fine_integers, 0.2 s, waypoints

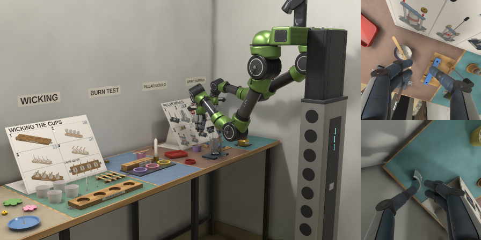R 804 -292 914, -4 2 -100, -88 47 4, 14, tips 0 -16 145, 12 15 146, -12 15 146. L 576 97 924, -1 0 -100, 35 -94 0, 33, tips 0 25 146, 12 -25 147, -12 -24 147. Base. Camera -991 1893 1426, 68 -71 -19, -72 -70 0
80450,-29216,91403,16008,-26761,-548,1375,0,-1620,14533,1151,1467,14644,-1152,1462,14629,57555,9707,92401,30881,5652,-107,3285,0,2543,14559,1151,-2470,14691,-1152,-2433,14664,0,0,0

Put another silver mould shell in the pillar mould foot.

80464,-29246,90683,16009,-26763,-548,1387,0,-1619,14485,1152,1432,14641,-1152,1436,14627,57562,9698,92393,30887,5652,-108,3262,0,2552,14529,1152,-2504,14674,-1152,-2471,14669,6,-3,-3
